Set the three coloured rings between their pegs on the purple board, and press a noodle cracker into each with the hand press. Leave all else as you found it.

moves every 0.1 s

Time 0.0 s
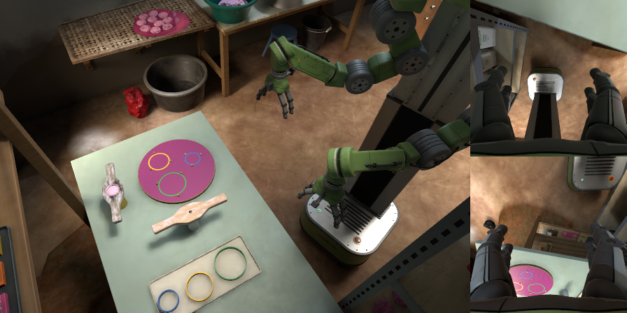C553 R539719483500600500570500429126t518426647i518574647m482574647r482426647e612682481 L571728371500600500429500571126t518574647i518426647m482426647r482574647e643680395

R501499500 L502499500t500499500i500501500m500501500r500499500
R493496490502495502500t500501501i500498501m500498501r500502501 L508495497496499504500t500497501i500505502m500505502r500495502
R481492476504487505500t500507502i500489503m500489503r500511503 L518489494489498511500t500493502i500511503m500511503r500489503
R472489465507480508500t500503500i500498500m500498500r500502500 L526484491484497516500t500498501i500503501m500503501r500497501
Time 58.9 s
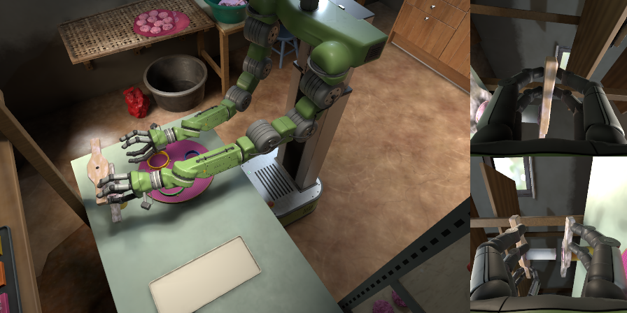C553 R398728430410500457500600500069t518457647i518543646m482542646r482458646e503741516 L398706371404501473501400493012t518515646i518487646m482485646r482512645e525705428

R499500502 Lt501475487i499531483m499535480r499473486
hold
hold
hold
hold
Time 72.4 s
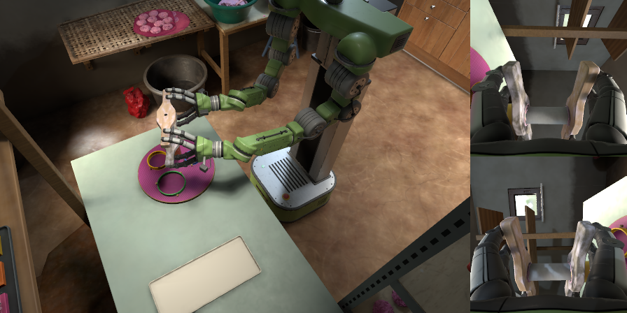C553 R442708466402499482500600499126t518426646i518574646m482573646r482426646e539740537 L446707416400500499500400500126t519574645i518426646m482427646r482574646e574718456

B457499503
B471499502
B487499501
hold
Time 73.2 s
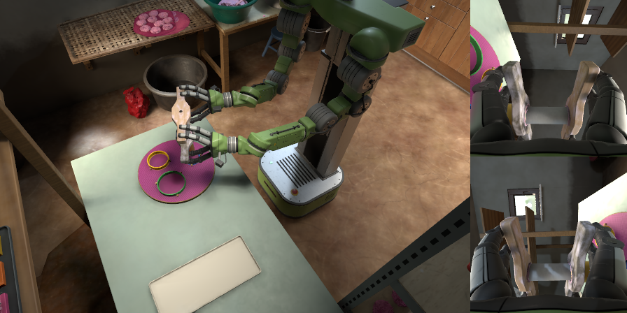C553 R451709471402500481500600500126t518426646i518574646m482573646r482426646e550740543 L456709421400500499500400500126t519574645i518426646m482427646r482574646e585718463

hold
hold
hold
hold
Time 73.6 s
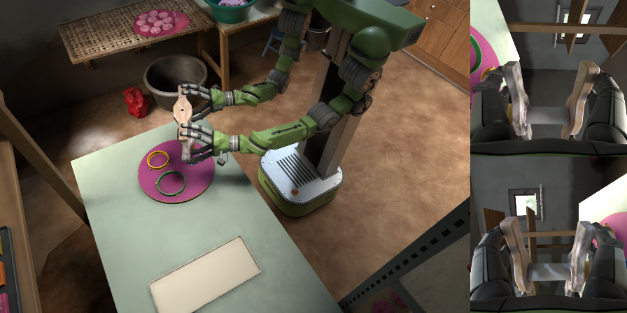C553 R452708471402500481500600500126t518426646i518574646m482573646r482426646e550740544 L457708421400500499500400500126t519574645i518426646m482427646r482574646e585718463

hold
Lt500488504m500528507
R503502501 L503503501
R505517501e500500500 L505518501e502516500
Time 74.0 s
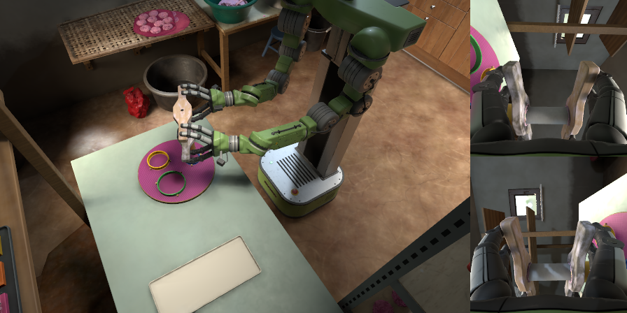C553 R453709471402500481500600500126t518426646i518573646m482573646r482426646e550740544 L457709421400500499500400500126t519574645i518426646m482427646r482574646e585718463

R507527500e503501504 L507527500e504521501
R506520500500500500500e504500505 L505520501e503515501
Le500505500
hold
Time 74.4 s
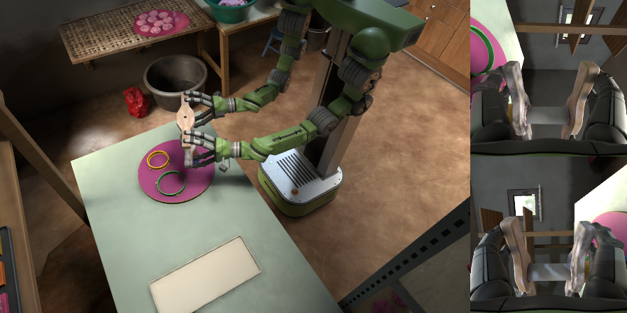C553 R454716471402500482500600500126t518426646i518573646m482573646r482426646e552741546 L459717421400500499500400500126t519574645i518426646m482427646r482574646e587723464

R501499501
hold
Rt500525505i500464506m500460506r500536506 L501499501t499479505i500538506m500542506r500463506
Rt500528506i500460507m500456506r500540507 Lt499477505i500542506m500546505r500459506
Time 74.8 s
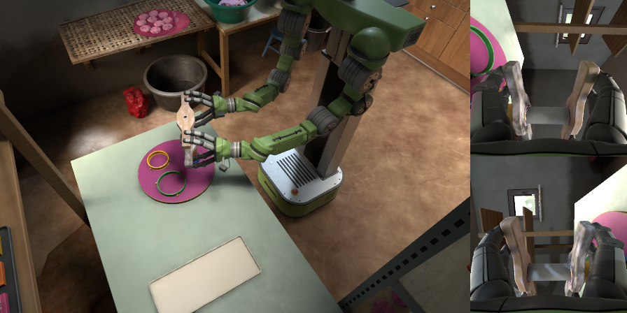C553 R454717471402500482500600500126t518426646i518573646m482573646r482426646e552741546 L459717421400500499500400500126t519574646i518427646m482427646r482573646e587723463

Ri500460506r500540506 Lt500477505m500547505
R501498501501500499500 Li500542506m500546505r500459506
R501499500502500499500i500460506 L501498503497500501500
R501499499503500500500 L501499503496500500500
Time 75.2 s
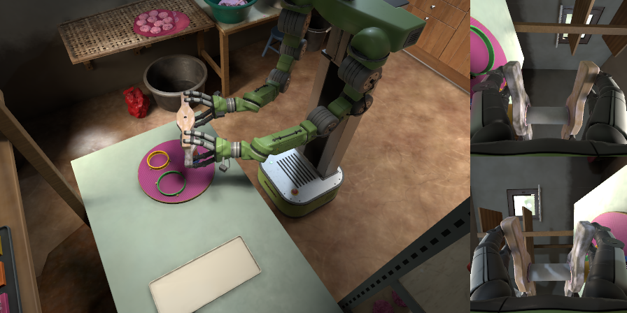C553 R454717471402500482500600500126t519427646i518572646m482572647r482427646e552741546 L459717421400500499500400500126t519573646i518428646m482428646r482573646e587723464

R501499498504499500500 L501499504494501500500t499478505
R502499496507499500500 L500498506492501500500
R502499495509500501500 L500498508490501500500
R502500495510500501500 L500498508490500500500
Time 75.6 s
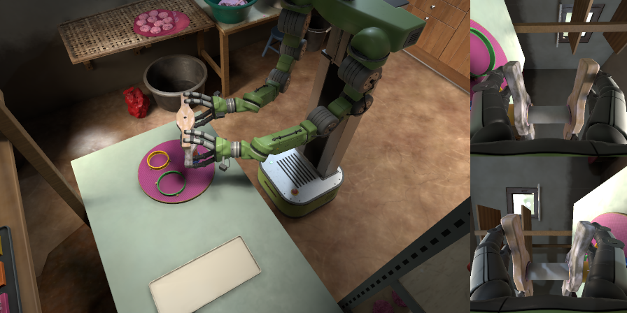C553 R454717470402500482500600504126t520429647i518572646m482571647r482427646e552741546 L459717422400500499500400504126t519571646i518428646m482430647r482573646e587723464

R502500494510500500500 L500499509489500500500
R502500494510500501500 L500499510488501500500
R502500494511500501500 L500498510488501499500
R502500493512499501500 L499500510488500499500
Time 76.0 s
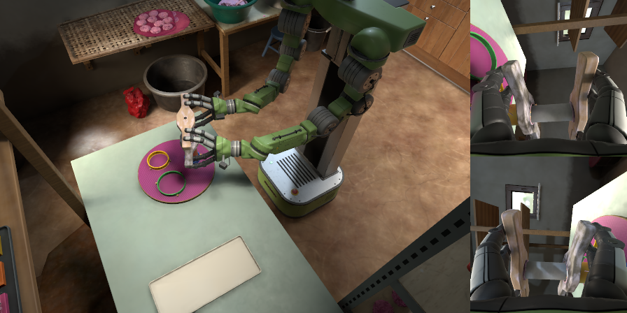C553 R454717469402501482499599511126t520431647i518573646m482569648r482426646e551740545 L459717423400501499499401512126t519570647i518427646m482432648r482574645e587724464

R502499494511500501500 L499499510489500500500i501542506m501541504r501458506
R503501495t498522504i500455506r500543506 Lt499478504i500543506m500538504
hold
hold
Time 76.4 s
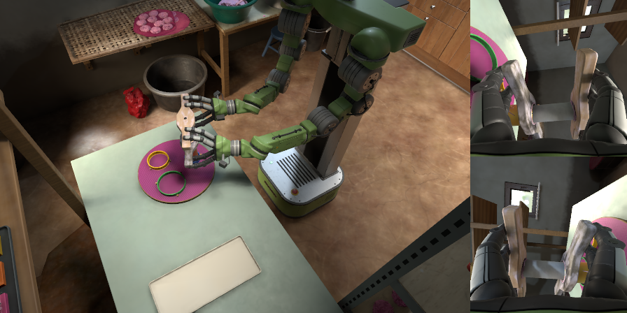C553 R454717468402501482499599514125t520432648i518573646m482568648r482426646e551740544 L459718424400501499499401515126t520568647i518427646m482432648r482574645e587725465

R502499496
R502499495508500500500 L500498508491500499500
R502500493511500501500 L500499510488500499500
R502501492513500501500 L499499511486500499500
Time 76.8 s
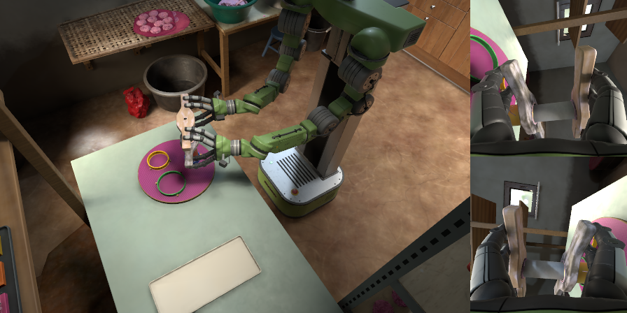C553 R454717468402502482499599517125t520432648i518573646m482567648r482426646e551739544 L459718424400501499499402517125t520567648i518426645m482433648r482574645e587725465

R502501492513500501500 L499499512486501499500
R502500492513500501500 L499499511486501499500
R503500492513499502500 L499500511487500499500
R503501492513500502500 L499499511487500499500
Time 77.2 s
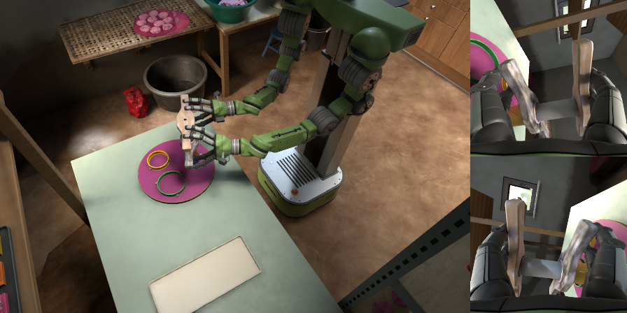C553 R454718467402502482498597523124t520434648i518574645m482565649r482425645e551739543 L459718425400502499498403524126t520565648i518423644m482434648r482575645e588725465

R503501492513500501500 L499498512486500499500
R503500492514500501500 L498498512486501499500
R503500492514500501500 L498499512486501499500
R503500492514500502500 L498499512486500499500
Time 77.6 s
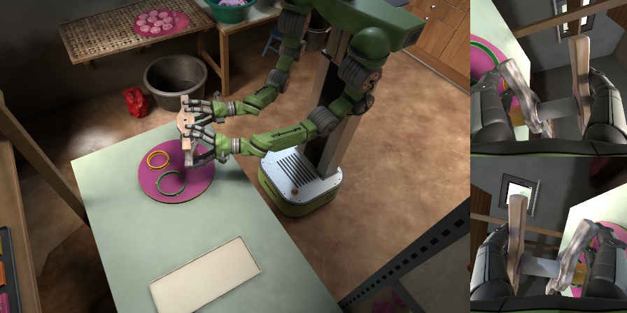C553 R454718466402503482498596528123t520436649i518575645m482564649r482425645e551738542 L458718426400502499498404529125t520563649i518422644m482435649r482575645e588725466

R503501491514500502500 L499499512485500499500
R503501491514500502500 L499499512485500499500
R503501491514500501500 L498500512485500499500
R503501492515500502500 L498500513485500498500
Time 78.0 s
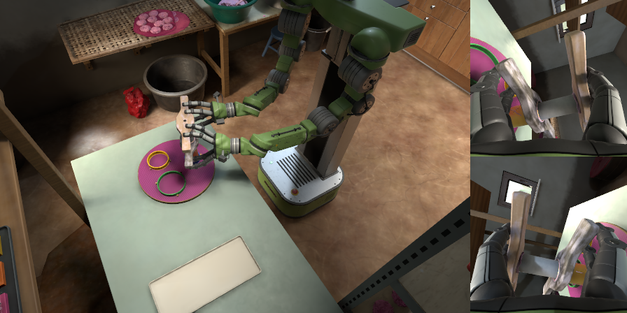C553 R454718465402504482498595532122t520438649i518576645m482563650r482425645e550738542 L458719427400502499498406533124t520561649i518421644m482435649r482575645e588726466

R503501492515500502500 L498500513485500498500
R503501492515500502500 L498500513484500498500
R503501491515500502500 L498499512484500499500
R503501491516500502500 L498499512484500499500
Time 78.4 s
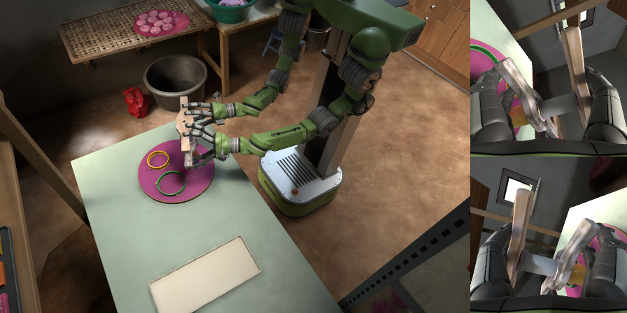C553 R454719464402504482497594535121t520440650i518577644m482562650r482425645e550738542 L458719428400502499498407536123t520559649i518420643m482436649r482575644e588726466

R503501491516500502500 L498500512484500498500i500548509
R503501491516501502500 L499499513483499498500
R504501491516501502500i500453508m500466502r500544507 L499499513483499498500
R504500491516500502500 L498499512
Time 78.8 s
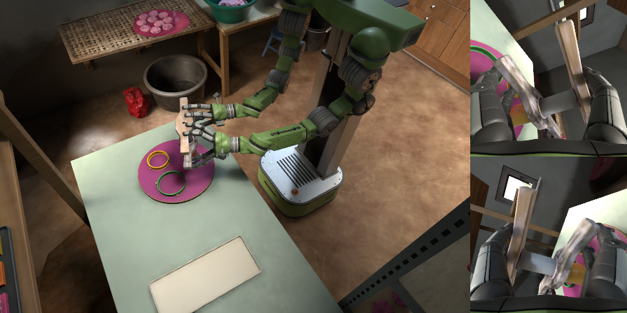C553 R454719463402504482497592539120t520441650i518577644m482561650r482425645e550738541 L458720429400503499497408540123t520558650i518419643m482436649r482576644e588726467

R503501493516500502500 L498499510484500499500r500456508
Re497502490
hold
Lm500534503
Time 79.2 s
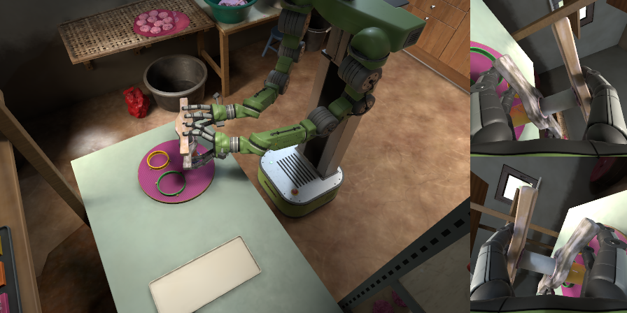C553 R454719463402504482496592540119t520442650i518577644m482560650r482425645e550738540 L458720429400503499497409541123t520556650i518418642m482437649r482576644e588727467

Ri500453508 L499498510
hold
hold
R503501494515500501500 L499498510485500498500
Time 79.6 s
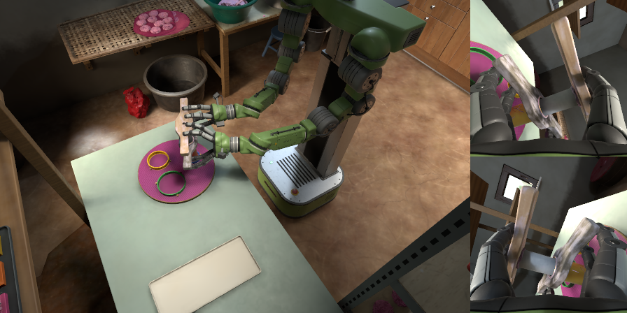C553 R454719463402504482496591541118t520442650i518576644m482560650r482426645e550738540 L458720429400503499497409541122t520556650i518418643m482437649r482576644e588727467

R503501493516500501500 L499499510484500498500
R503501493516500502500 L499499511484500499500
R503502493516500502500 L499499511483500499500
R502502493517501502500 L499499511
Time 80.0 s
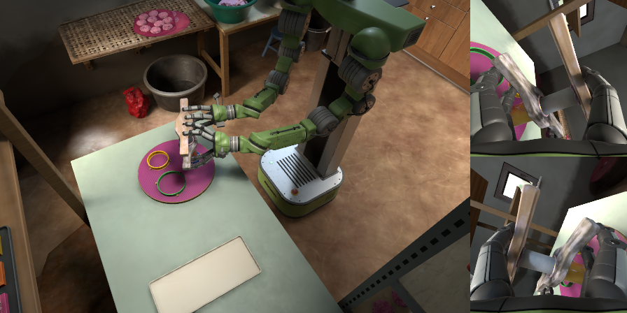C553 R454720462402504482496590543117t520443650i518576644m482559651r482425645e550738540 L458720429400503499496410544122t520556650i518418642m482437650r482576644e588727467

R502501494 L499498510484500499500
L499498510484500499500
R502501494515500501500
hold
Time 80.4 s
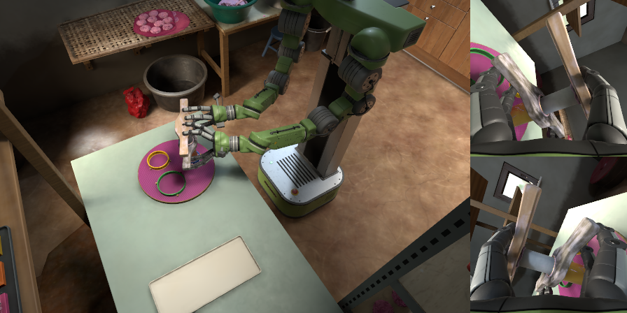C553 R454720462402504482496590544117t520443650i518576644m482559651r482426645e550738540 L458720430400504498496411545122t520555650i518418642m482438650r482576644e588727467

Lm500533502
R502500496512501501500t498507501i500458508m500474502r500538507 L500497507488500500500t499495501i500546510m500528502r500461508
R502498499507501501500t498504501i500461509m500478502r500535508 L500496504493500500500t499498501i500542510m500524503r500464508
R501497503502501500500t499502500i500464508m500481502r500532507 L500495501498500500500t499500501i500540510m500522503r500467508
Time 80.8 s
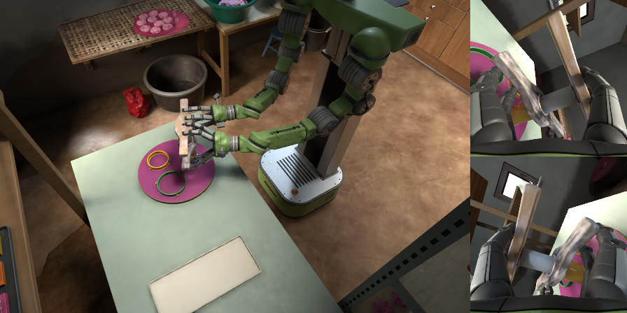C553 R454720462402504482496591542116t520443650i518575645m482558651r482426645e550738540 L457720430400503499496410543120t520556650i518420643m482439650r482575645e588726467

R501496506498501500500t499502500i500468507m500484501r500530507 L501494497502500501500i500534509m500518503r500469508
R500498509494501499500t500509500i500477499m500483498r500529502 L501498493507499500500t499493500i500523500m500518499r500475501
R499499510491501499500i500485498m500485498r500526501 L501501492510499500500t499493499m500509498
R499499509491500499500i500488499r500524502 L501500493509500500500t500493498i500510497m500507497r500485498
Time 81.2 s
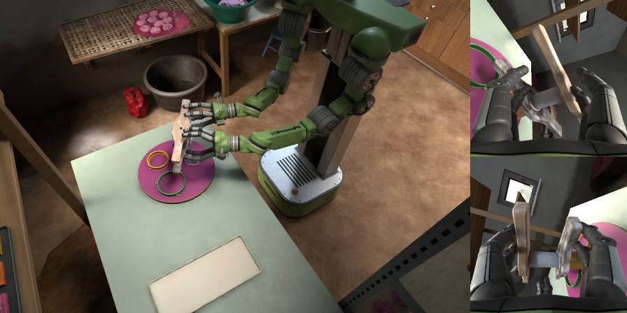C553 R454718464402503482497595532093t519444650i518553650m482552651r482439649e550739541 L458718428400502499497405532072t519549651i518462651m482463651r482546651e587725466

R500499506494500499500t500508501m500483500r500521502 L501501496505500500500t500487497i500520492m500518492r500473492
Rt500506501r500518502 Lt500479494i500519492m500519492r500472491
Lt500479495i500517493m500517493r500473492
R500499501500500500500i500489501r500517502 L500500501500500500500t500478494i500516494m500516494r500469491
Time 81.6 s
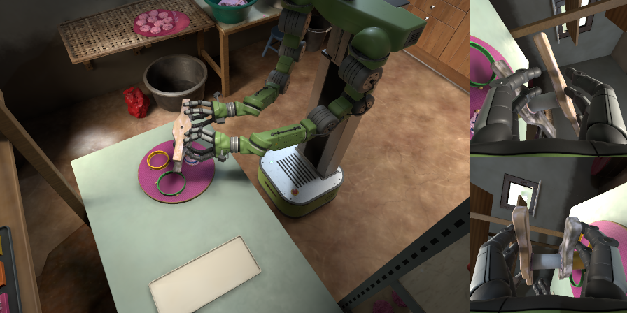C553 R454718466402502482497596527093t518444650i518553650m482553650r482440649e550740542 L458716426400501499499404527031t519529645i518482643m482482643r482535647e587725465

Lt500484496i500513496m500513496r500470492
L500504501t500488497i500511497m500511497r500470492
Rt500508500 Lt500493499i500508499m500508499r500473492
Ri500490500 Li500504500m500504500
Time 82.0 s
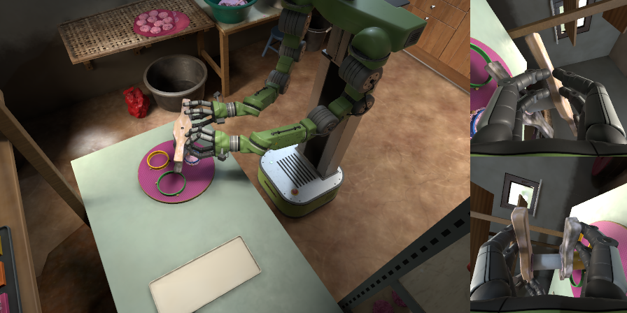C553 R454718465402501481496596528093t518443650i518552650m482553650r482440649e550740542 L458715426400500499500404527000t519512641i518496639m482495640r482525646e587724465

hold
Rr500516502
Ri500491500
hold
hold
hold
Lr500475492
Rr499515501
hold
Ri499491501r499515502
Rt501509501i499491501m499483500r499515502
Ri499491501m499483500r499515502
Ri499491500m499483500r499515502
Ri499492500m499483500r499515502
Ri499492500m499483500r499515502
Ri499492501m499483501r499515502
Ri499492501m499483501r499515502
Ri499492501m499483501r499515502
Ri499491501m499482501r499515502
Ri499491500m499482500
Ri499491500m499482500r499514502
Ri499492500m499482500r499514502
Ri499492501m499483501r499514502
Ri499492501m499483501r499514502
Ri499492501m499483501r499514502
Ri499492500m499482500r499514501
Ri499492500m499482500r499514501
Ri499492500m499482500r499514502
Ri499492500m499482500r499514502
Ri499492500m499482500r499514502
Ri499492500m499483500r499514502
Ri499492501m499483501r499514502
hold
hold
Ri499492500m499482500r499514502
Ri499492500m499482500r499513502
Ri499492500m499482500r499513502
Ri499492501m499482501r499514502
Ri499492501m499482501r499514502
Ri499492501m499482501r499514502
hold
hold
hold
hold
hold
Ri499492500m499482500r499513502
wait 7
Rt500510501i499493500m499482500r499514501
hold
hold
Ri499492500m499482500r499513502
Ri499492500m499482500r499513502
Ri499492500m499482500r499513502
Ri499493500m499482500r499513502
Ri499493501m499482501r499513502
Ri499493501m499482501r499513502
Ri499493501m499482501r499513502
Ri499492500m499482500r499513502 L500508501t500501500i500500501m500501499r500477492
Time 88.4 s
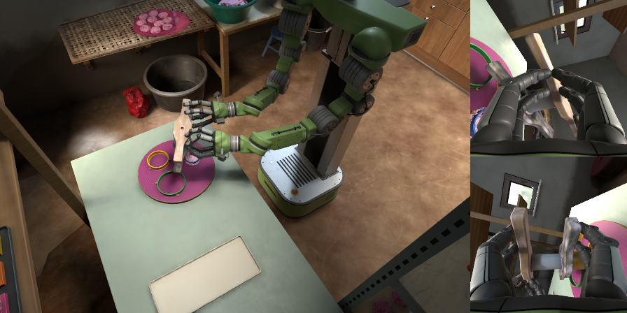C553 R454718465402502482497596528093t519443649i518552649m482553650r482439648e550740542 L458715426400500499500404527000t519511642i518497640m482495641r482525646e587724465

Ri499492500m499482500r499513502 L501507501t500508503i500490504m500491503r500487496
Ri499492500m499482500r499513502 L503506501t500520504i500475506m500476505r500503499
Ri499493501m499482501r499513502 L505505501t500525504i500468506m500469506r500512500
Ri499493501m499482501r499513502 L506503501i500474503m500475503r500512500
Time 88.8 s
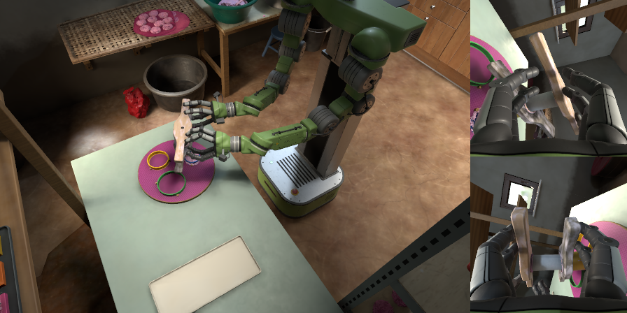C553 R454718466402502482497596527092t519443649i518552649m482552650r482439648e550740542 L459716426400501499498404527045t519533646i518472646m482471646r482534647e588724466

Ri499493500m499482500r499514502 L510500501m500486501r500509500
Ri499493500m499482500r499514502e500498499 L514498501r500504500e509506503
Ri499493500m499482500r499514502 L518498501r500501500e512508505
Ri499493501m499482501r499514502 L520500501t500504500i500496500m500496500r500502500e513506505
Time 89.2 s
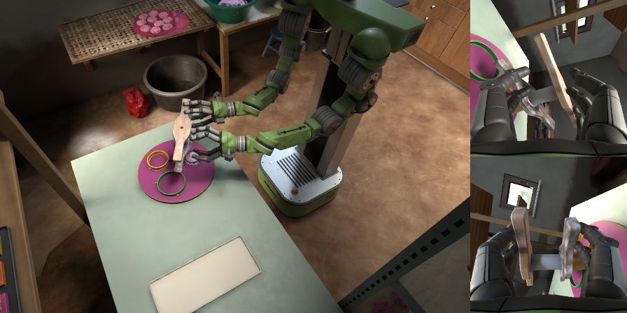C553 R454718466402502482497596527092t519443649i518551649m482552650r482440648e550740542 L465716427400501499498404527060t519538647i518462646m482462646r482540647e592726467

R501499501i498493501m499482501r499513502 L518503499501500500500t500509500i500491500m500491500r500507500e512504505
R501499502499499499500i498493501m499482501r499513502 L514507498503500500500t500514500i500486500m500486500r500513500e508504503
R501499503497499498500i498493500m499481500r499513502 L507509496506501500500t500517500i500483500m500483500r500517500e503504500
R501498504496498498500i498493500m499481500r499513502 L502510495508501500500t500514500i500482500m500481500r500518500
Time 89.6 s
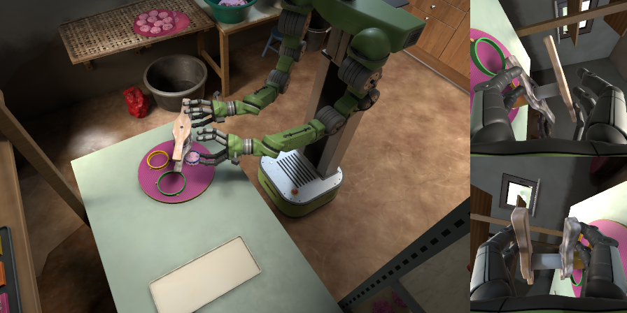C553 R454718466402503481498597525092t519444649i518552649m482553650r482440649e551740543 L469719425400502499498402522093t519555647i518446647m482447647r482554647e596728469

R501497504495498497500i498493500m499481500r499513501 L499511495509501500500t500516500i500482500m500481500r500518500
R501497505494497497500t501509501i498492500m499480500r499512501 L500512494509500500500t500517500i500482499m500481499r500518499
R501497506493497496500i498492500m499479500r499512501 L500511494508500500500t500514499i500487499
R501498506493496496500t501508501i498491500m499478500r499510501 L500511494508500500500
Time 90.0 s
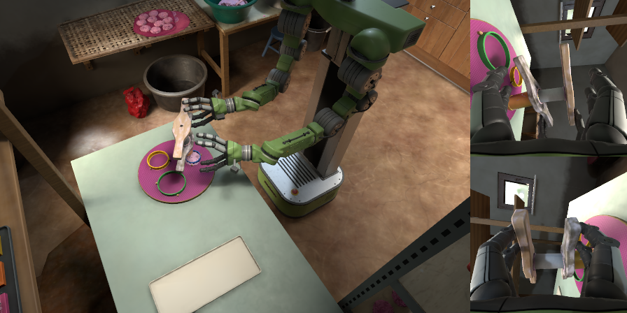C553 R454718468403507476503598518091t519445650i518552649m482555650r482442649e551740545 L469724422400502500498400509126t519574646i518426646m482425646r482574646e594729467

R501499505492496496500i498492500m499478500r499510501 L500511495509501500500t500503499
R500501506491496496500i498492501m499477500r499509501 L500510495508501500500r500501500
R500502506491496496500i498493501m499477500r499509501 L500506497
R501503505491496496500i498493501m499476500r499509501
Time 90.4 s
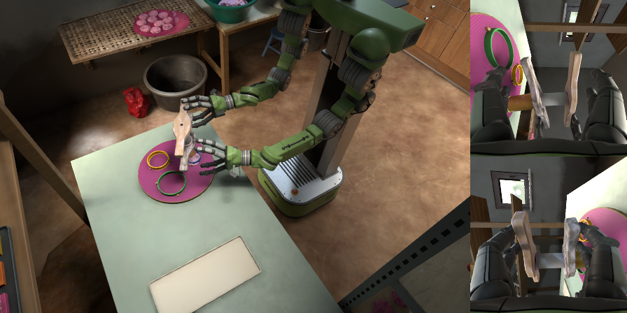C553 R454720469405510470508599508091t519444650i518552649m482555650r482443649e552741549 L468727420400502501498400501126t519576646i518424646m482424646r482576646e593730466

R501503505492497497500i498493500m499476500r499509501
R501503504493498497500i498492500m499476500r499508501
R501503503493498497500i499492500m499476500r499508501
R500503503494498498500i499493501m499476501r499508501 L501499501
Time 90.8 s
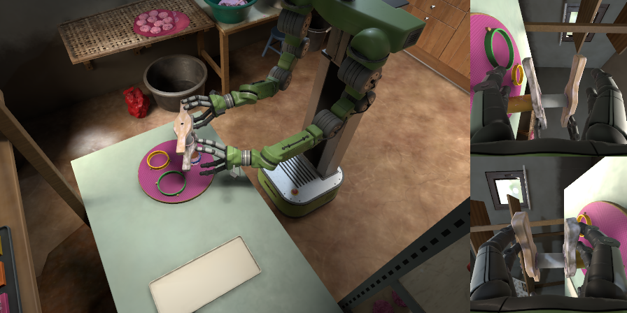C553 R454722470407512465512599501091t519444650i518552649m482556650r482443649e553741551 L468727420400502501498400501126t519576646i518425646m482424646r482576646e593730466

R500502503496498499500i499493501m499476501r499508501
Ri499493501m499476501
R501499501498500500500i499492500
Ri499493500
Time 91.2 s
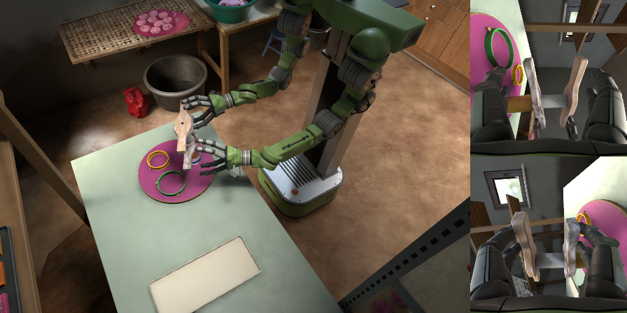C553 R454722471407512464513599499091t519444650i518551649m482555650r482443649e554742552 L468727420400502501498400501126t519576646i518425646m482424646r482576646e593730466

Ri499493500
Ri499493501
Ri499493501
Ri499493501
R500499501i499492500 L500500501
R500499500i499492500 L500501500
Ri499493500
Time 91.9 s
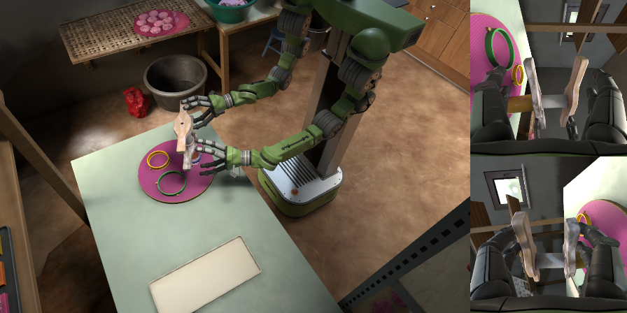C553 R454722471407512464513599499091t519444650i518551649m482555650r482443649e553742552 L468728420400502501498400501126t519576646i518425646m482424646r482576646e593730466

Ri499493501
hold
Ri499492501
Ri499492501 L499496502t500502499i500498499m500498499r500502499
Ri499492500 L496493504500500499500
